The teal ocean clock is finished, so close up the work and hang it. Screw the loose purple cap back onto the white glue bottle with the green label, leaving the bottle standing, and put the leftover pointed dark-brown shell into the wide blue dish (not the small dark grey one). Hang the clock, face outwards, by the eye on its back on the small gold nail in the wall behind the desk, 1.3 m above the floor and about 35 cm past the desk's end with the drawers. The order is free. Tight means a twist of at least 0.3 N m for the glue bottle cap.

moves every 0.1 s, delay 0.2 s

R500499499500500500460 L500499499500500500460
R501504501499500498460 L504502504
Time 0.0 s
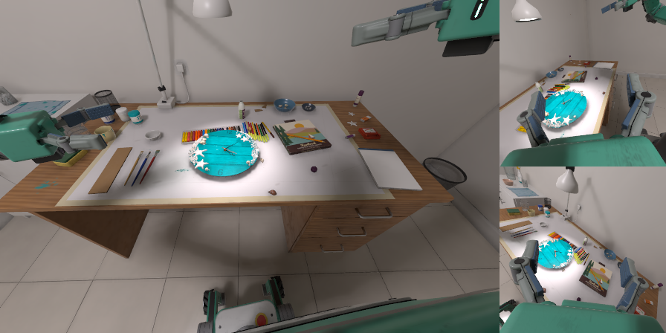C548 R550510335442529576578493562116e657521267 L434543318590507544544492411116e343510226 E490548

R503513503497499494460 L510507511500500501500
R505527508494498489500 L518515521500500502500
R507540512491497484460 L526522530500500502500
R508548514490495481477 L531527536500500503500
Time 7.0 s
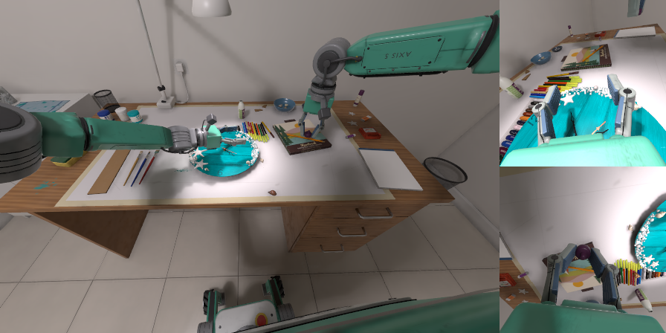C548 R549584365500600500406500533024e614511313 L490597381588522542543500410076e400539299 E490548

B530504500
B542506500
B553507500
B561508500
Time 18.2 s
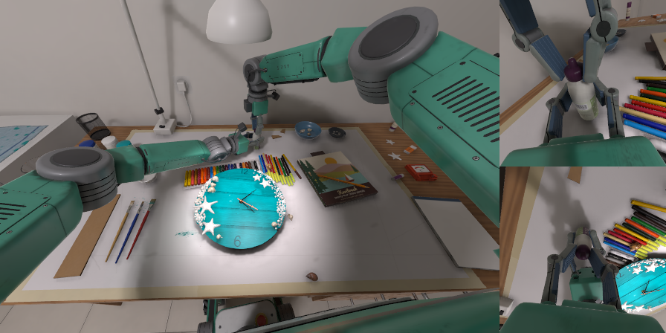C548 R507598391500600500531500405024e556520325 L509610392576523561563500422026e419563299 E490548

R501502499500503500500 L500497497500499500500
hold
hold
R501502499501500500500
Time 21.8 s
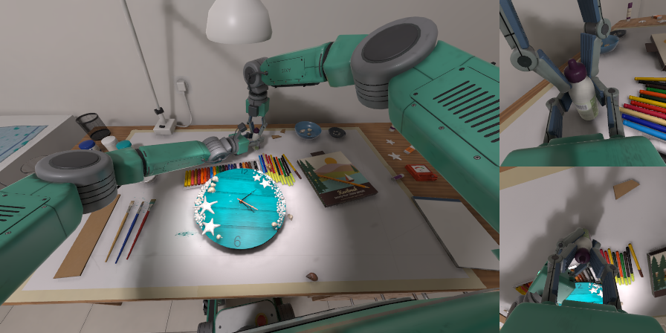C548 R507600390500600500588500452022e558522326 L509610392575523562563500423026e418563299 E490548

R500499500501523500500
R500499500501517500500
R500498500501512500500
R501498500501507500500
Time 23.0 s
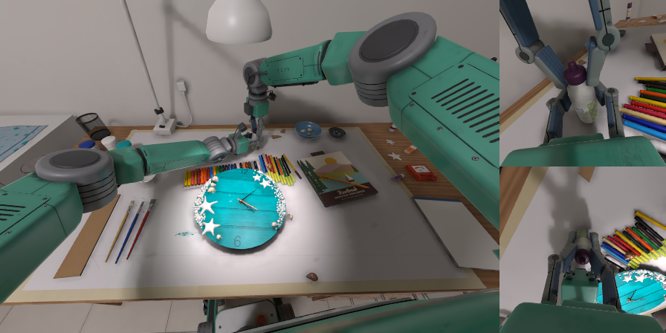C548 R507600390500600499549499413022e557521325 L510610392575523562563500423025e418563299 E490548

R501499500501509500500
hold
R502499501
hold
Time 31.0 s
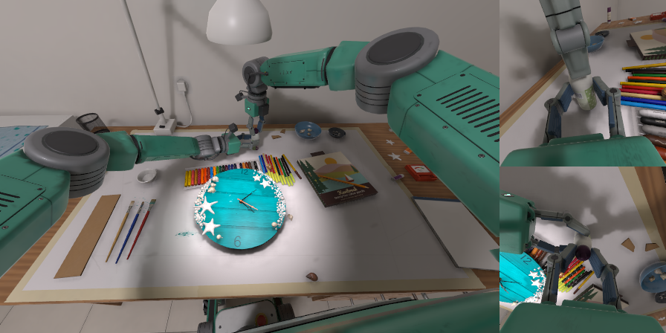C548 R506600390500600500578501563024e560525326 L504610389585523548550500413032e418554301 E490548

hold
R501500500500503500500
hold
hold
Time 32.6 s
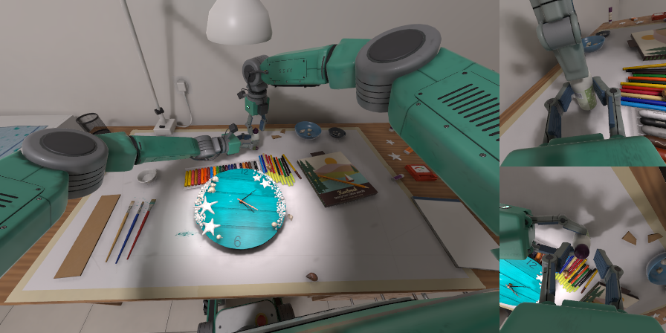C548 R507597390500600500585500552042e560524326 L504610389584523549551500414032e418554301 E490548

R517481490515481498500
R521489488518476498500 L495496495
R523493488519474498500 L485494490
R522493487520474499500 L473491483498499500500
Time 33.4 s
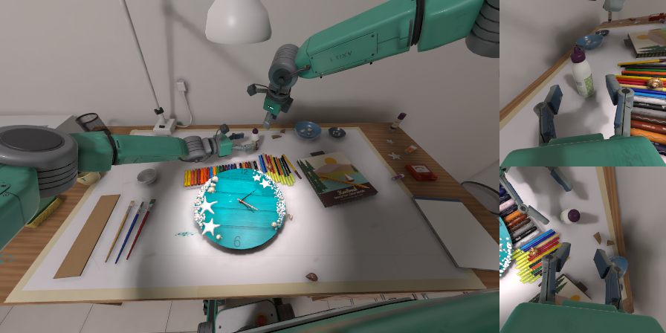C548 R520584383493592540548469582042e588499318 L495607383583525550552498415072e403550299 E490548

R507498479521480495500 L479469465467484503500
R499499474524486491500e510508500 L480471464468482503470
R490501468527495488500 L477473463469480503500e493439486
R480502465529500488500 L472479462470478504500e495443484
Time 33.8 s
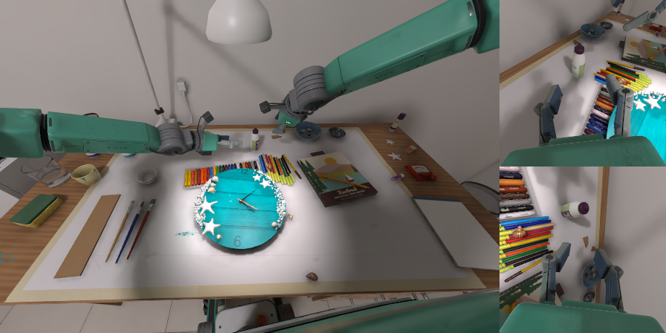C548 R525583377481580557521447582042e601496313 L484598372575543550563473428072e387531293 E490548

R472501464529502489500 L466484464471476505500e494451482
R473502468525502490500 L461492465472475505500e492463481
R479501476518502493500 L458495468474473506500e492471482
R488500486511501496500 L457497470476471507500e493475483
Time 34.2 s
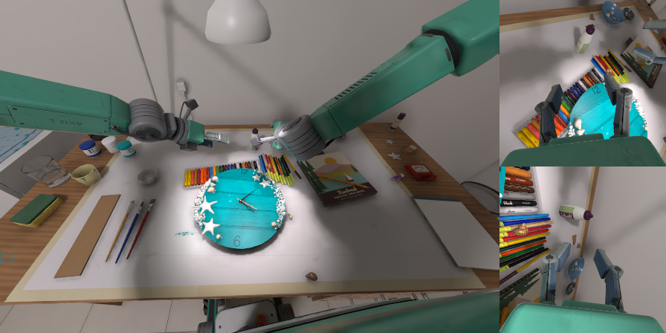C548 R519585362488553584503415553042e588500319 L471588356556570545583452472059e382510286 E490548

R495499493 L457498471478470507500e496476484
L458498471480469508500
L458497471481468509500
L457497472484467510500
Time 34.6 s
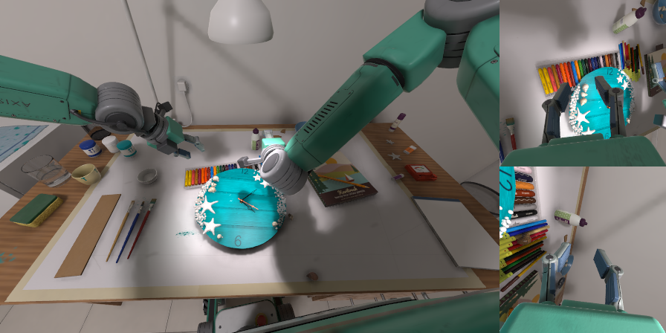C548 R513585356493537592497407537042e574504322 L455587344533587536588457522042e379498278 E490548

L456497472486467511500
L456496471488466513500
L457496471490465514500
L457496472492465515500
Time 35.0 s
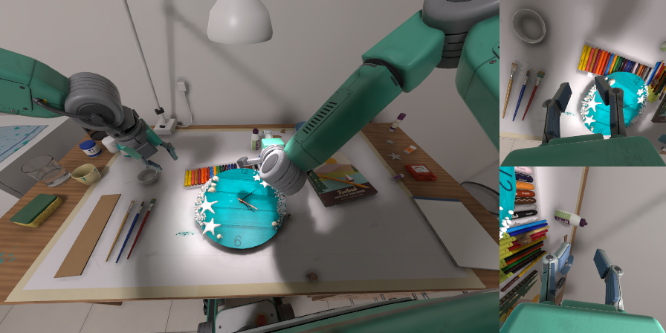C548 R513585356493538592497407537042e574504322 L437586333508597524571477567042e379488271 E490548

L457496472494466515500
L456496472496466516500
L456496471498466518500
L458495472500470517500
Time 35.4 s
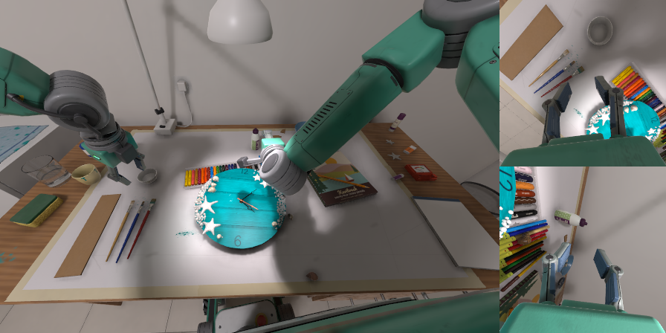C548 R513585356493538592497407537042e574504323 L421585322484598512539495592042e383480267 E490548

L461495475501476515500
L468496479501484510500
L476497484
L485498490500498502500
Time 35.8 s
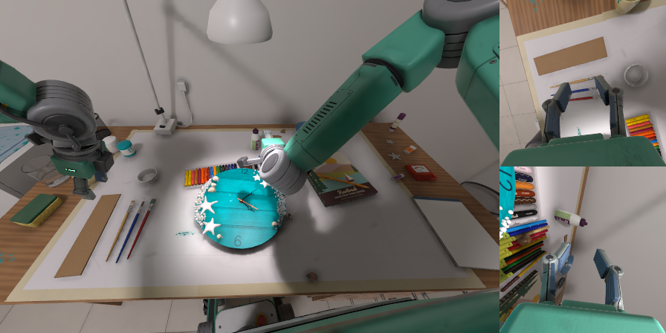C548 R513585356493538592498407537042e574504323 L402584310459591496493501600042e388474264 E490548

hold
hold
hold
L501498499
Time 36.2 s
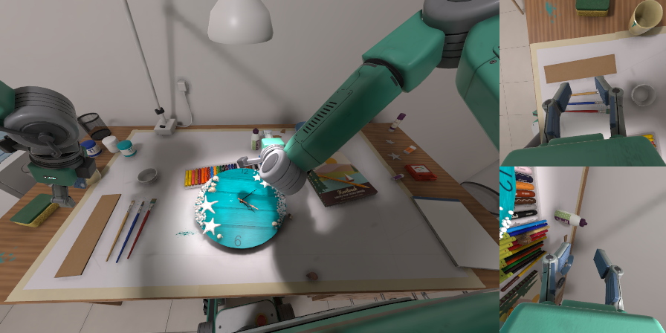C548 R513585356493538592497407537042e574504323 L395584306456589494487500599042e386473261 E490548

hold
hold
hold
hold
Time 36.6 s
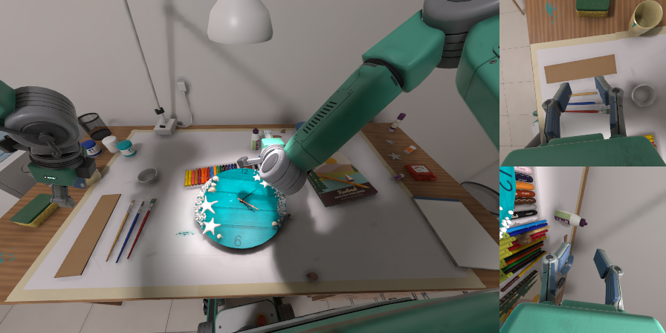C548 R513585356493538592497407537042e574504323 L395584305455589494487500599042e386473261 E490548

R502499501 L502498500
hold
R502499500 L502498500
R501499499500500499500
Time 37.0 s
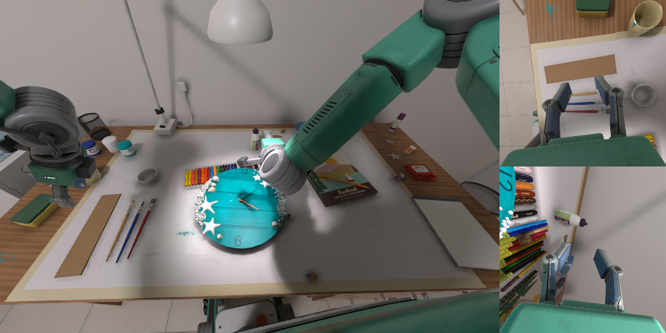C548 R513585356493538592497407537042e574504323 L395584306455589494487500599042e386473261 E490548

R501499499
hold
B495503499
B488508497
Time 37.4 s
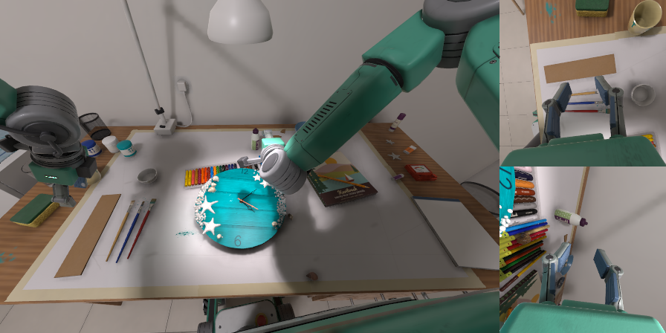C548 R513586356493538592497407538042e574504323 L395584306455589494487500599042e387473261 E490548

B478515494
B470521491
B461527489
B455531488
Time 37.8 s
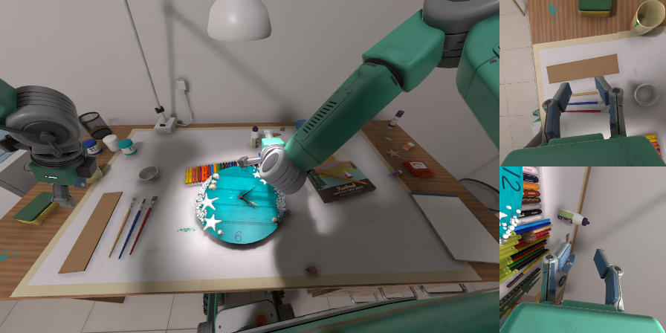C548 R513586356493538592497407538042e573504322 L395583305455589494487500599042e385472260 E490548

B449535486
B446537485
B443539484
B442540484
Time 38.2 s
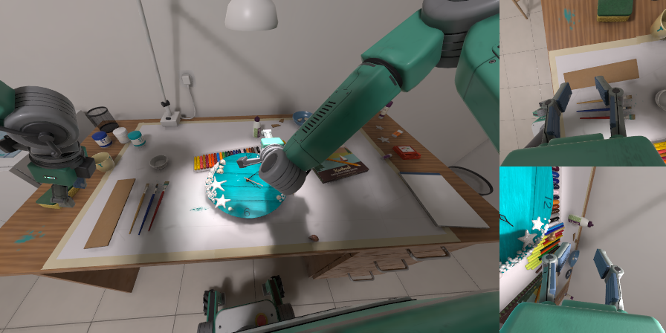C548 R513586356493538592497407538042e572504322 L394583305455589494486500599042e385473261 E490548

B442540483
B444538484
B447536485
B452533487
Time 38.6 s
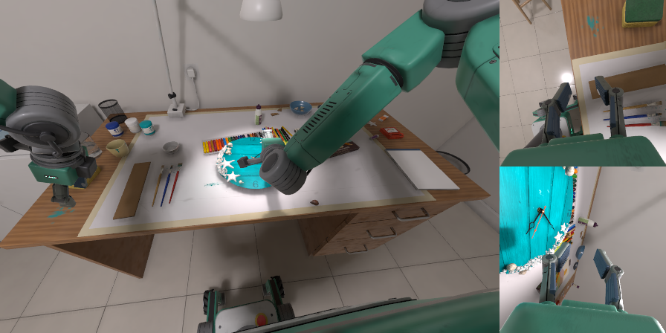C548 R513585356493538592497407537042e573504323 L395583306455589494487500599042e386473261 E490548

B459529489
B466524491
B474518493
B482511495
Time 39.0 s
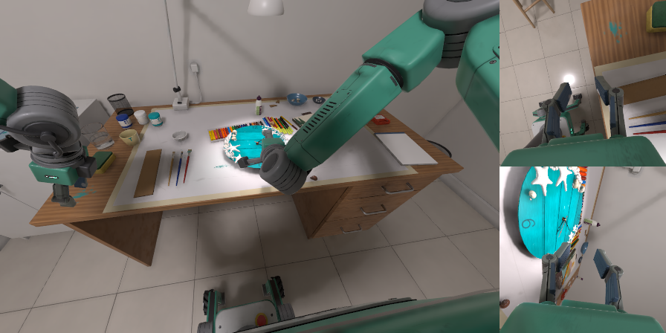C548 R514585357493538592496407537042e574504323 L395584306455589494487500599042e387473262 E490548

B492505497
hold
hold
hold
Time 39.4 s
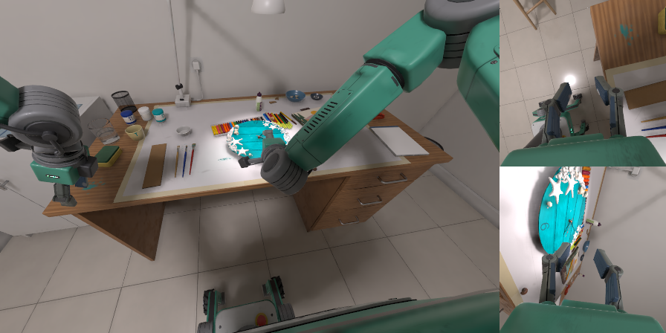C548 R514585357493537592496407537042e576505324 L396584306455589494487500599042e388473263 E490548

hold
hold
hold
hold
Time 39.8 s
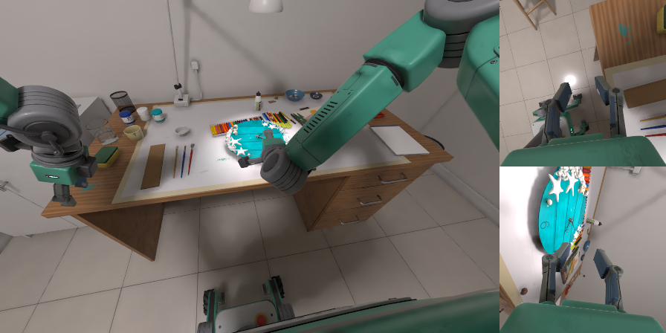C548 R514586356493538592497407538042e574504322 L395583306455589494487500599042e387473261 E490548

hold
hold
R501510500
R502524500
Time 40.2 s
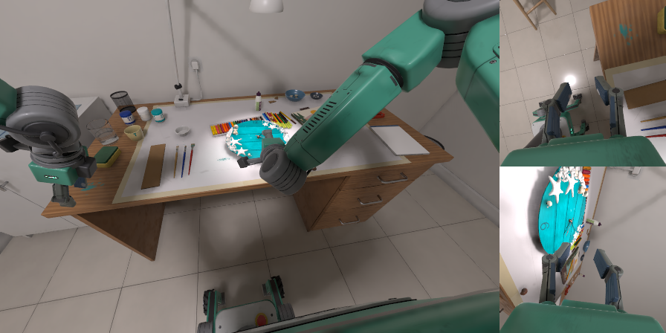C548 R513586356493538592497407538042e574504323 L395584306455589494487500599042e387473261 E490548

R502538501
R502545502
R502548503500500501500
R502545506
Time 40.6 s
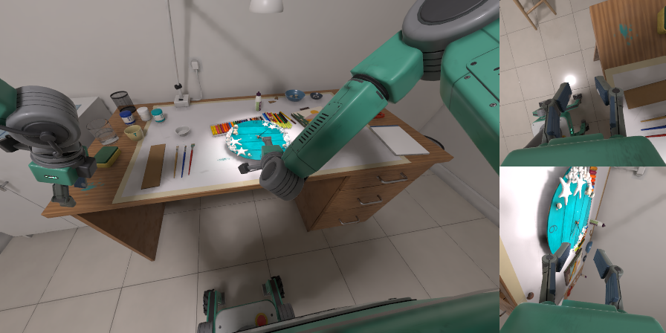C548 R514592357493538592497407538042e571511325 L395584306455589494487500599042e387473261 E490548

R501532512
R500517519
R500505521
R499500521
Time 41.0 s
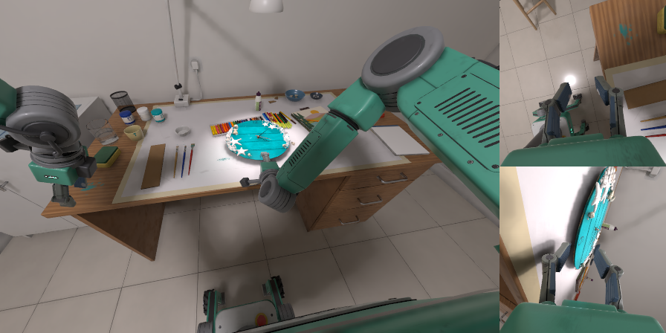C548 R514613360493537592497407537042e567526328 L395584306455589494487500599042e387473261 E490548

R499499519
R500498517
R500498512
R501498508
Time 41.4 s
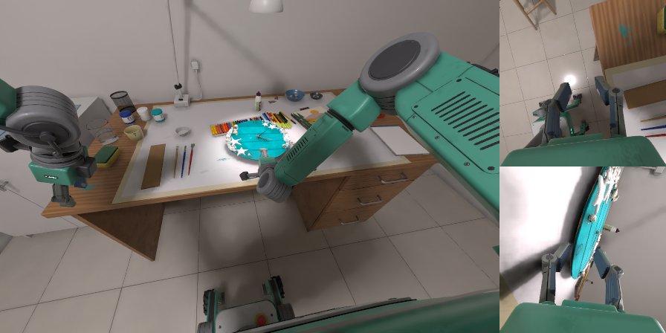C548 R513615368493538592497407537042e568527328 L395584306455589494487500599042e387473261 E490548

R500499503
hold
hold
R501498499501500500460
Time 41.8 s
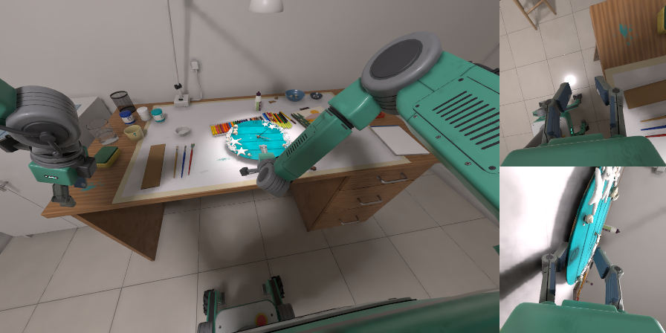C548 R513615373493538592497407538042e568527328 L395584306455589494487500599042e387473261 E490548

R501498499501500500460
R501499499500500500460
hold
hold
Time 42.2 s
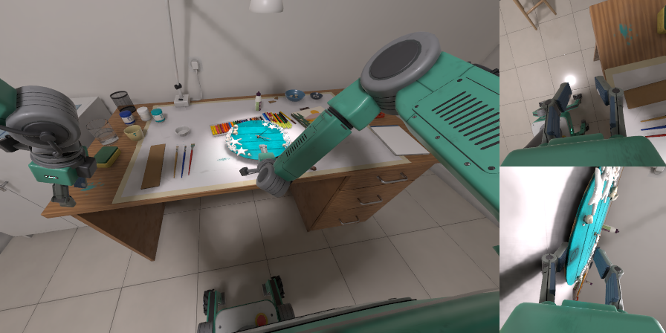C548 R513614373493537593497407537042e568527328 L395584306455589494487500599042e387473261 E490548

R501498500500500500469
hold
hold
R501498499
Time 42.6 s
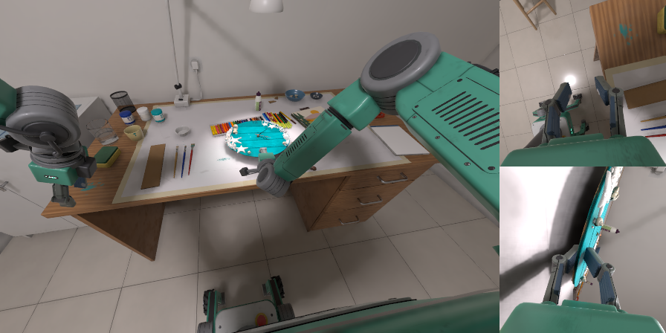C548 R513615373493538592497407537007e568527328 L395584306455589494487500599042e387473261 E490548

hold
R501498499501500500500
R501494499504500501500
R501489499509500501500
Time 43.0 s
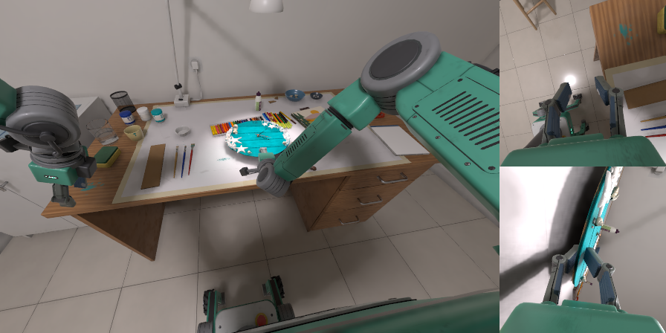C548 R513615373493537593497407537007e568527328 L395584306455589494487500599042e387473261 E490548

R501484499514500501500
R501480499518500502500
R500479499520500502500
R500478498520500502500
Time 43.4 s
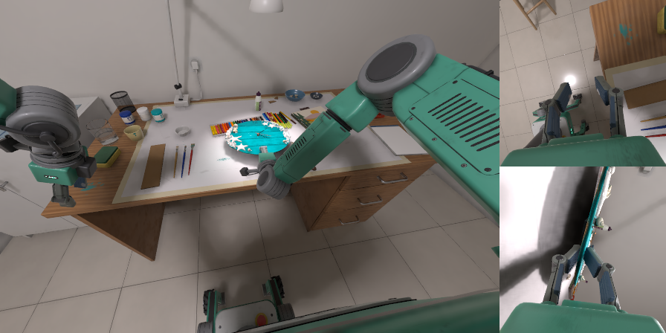C548 R513612373493530595498404530007e566528328 L395584306455589494487500599042e387473261 E490548

R501477493520500502500
R502477487520499502500
R503481483516499502500
R502486483511499501500
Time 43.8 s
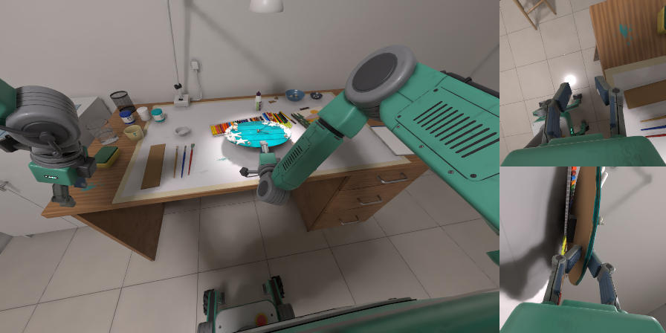C548 R513603372492500600500400500007e562531327 L395584306455589494487500599042e387472261 E490548

R502488483508500501500
R501490482507499501500e504510501
R500491481507498501500e543540503
R503486477510499502500e578570498
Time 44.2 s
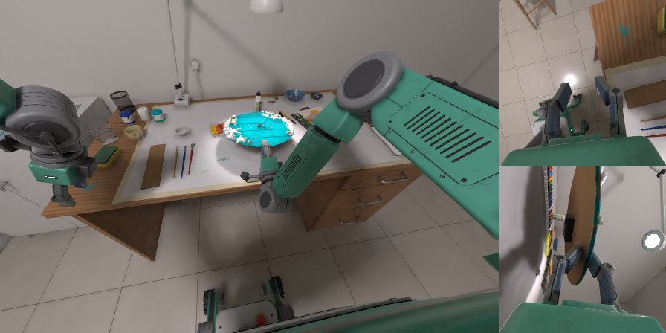C548 R514597365491484598502401484006e559533327 L395584306455589494487500599042e387473261 E490548

R509480472514500502500e575574489
R509473468517499502500e551559483
R505470464519498502500e533545483
R504468464520498502500e523536484
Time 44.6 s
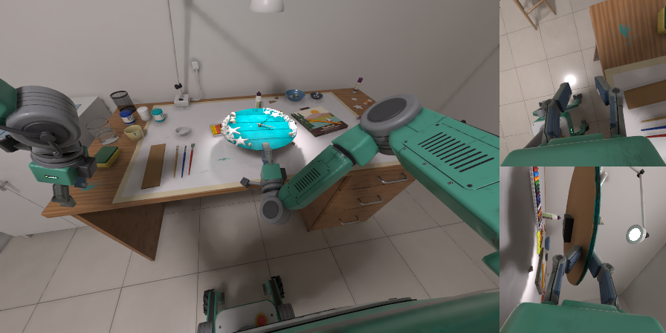C548 R514592356490473596504404473007e582554326 L395584306455589494487500599042e387472261 E490548

R503468466521498502500e516526487
R502467469521498503500e509517491
R502466472521499503500e507512493
R502465473521499503500e508510493
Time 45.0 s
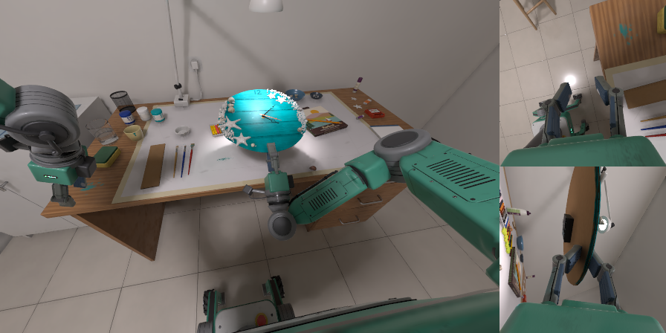C548 R516580342489449585507414450007e593569320 L395583306455589494487500599042e386472261 E490548

R503466474520499503500e510510492
R503466474520498503500e511511491
R503467475519498503500e511511491
R503470478517499503500e509510492
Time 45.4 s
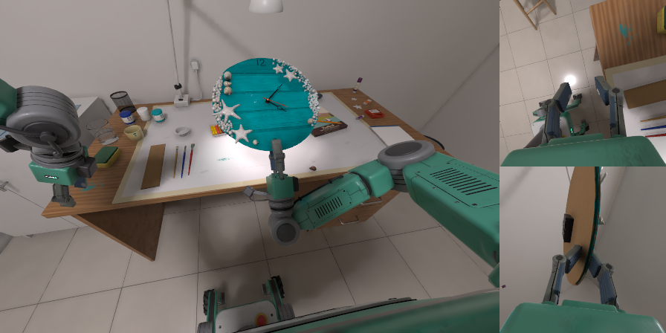C548 R517567331490428568511431428007e597574317 L395584306455589494487500599042e386473261 E490548

R502477483513499502500e506507494
R501485488509499501500e503503497
R501493494505500501500e501501499
hold
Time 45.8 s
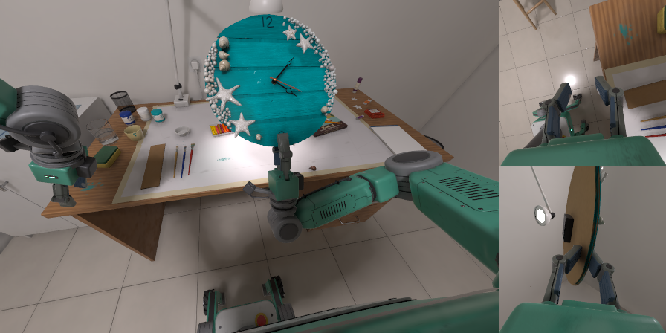C548 R517555323492414550515449415007e601578314 L395584306455589494487500599042e386473261 E490548

hold
hold
hold
R500497499
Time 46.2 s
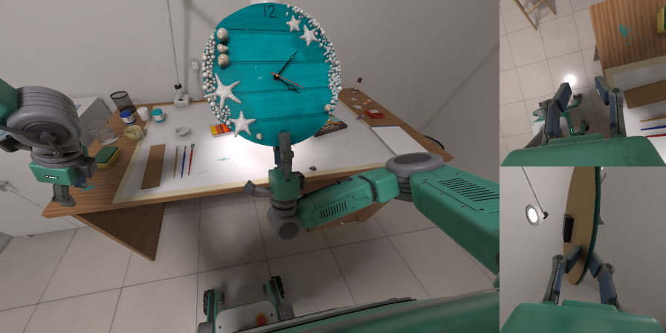C548 R518554322492412547515453413007e601578313 L395584306455589494487500599042e386473262 E490548

L500499499
hold
R500498499
L500498499
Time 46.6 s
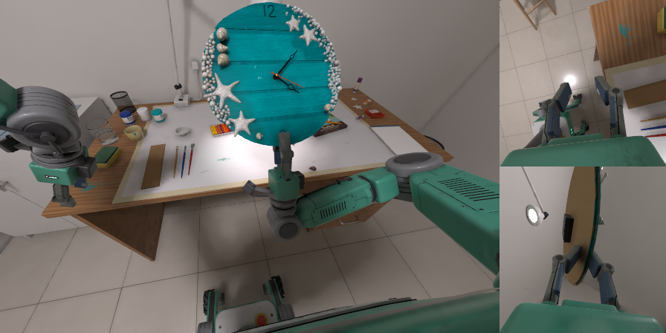C548 R517554322492412547515453413007e601578313 L395584306455589494487500599042e386473262 E490548

R500498499501500500500
hold
B501496500
B501490500
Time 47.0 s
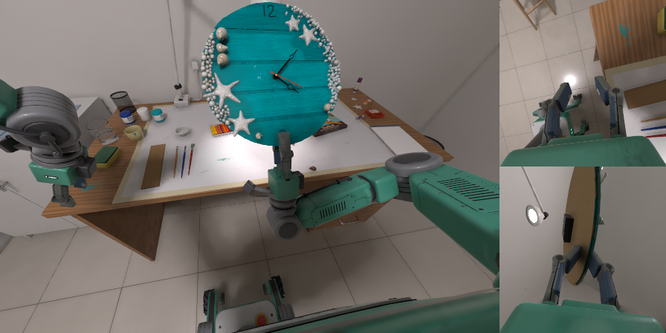C548 R517554322492412547515453413007e601578313 L395584306455589494487500599042e386473261 E490548

B502482500
B503476500
B504469500
B505463500
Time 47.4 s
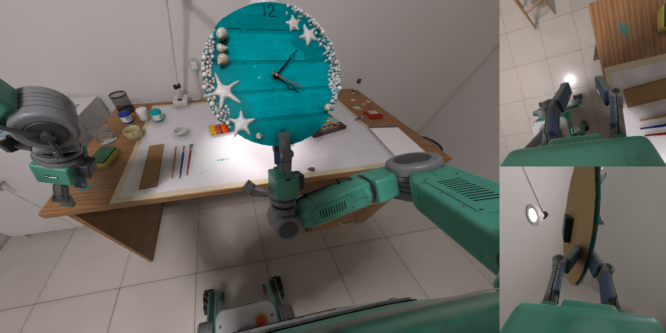C548 R518554322492412546515453413007e603578313 L395584306456589494487500599042e388473262 E490548

B506457500
B507453500
B507448499
B507443499
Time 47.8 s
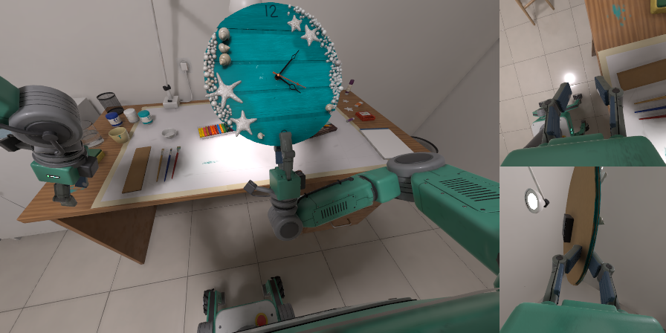C548 R518554322492412546515453413007e603578313 L396584306455589494487500599042e388472262 E490548

B508438500
B509434500
B509431500
B509428499
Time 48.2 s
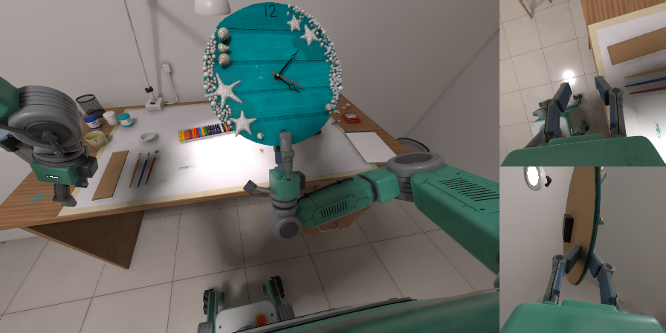C548 R518554322492412546515453413007e606578314 L396584306455589494487500599042e392473263 E490548

B510426499
B510425499
B510425500
B510424500
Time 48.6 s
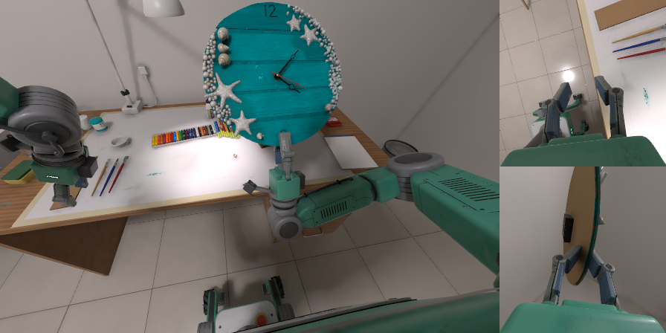C548 R518554322492412546515453413007e602578313 L395584306455589494487500599042e388473262 E490548

R500498498 B510424500
B510424499
B510426499
B510428500
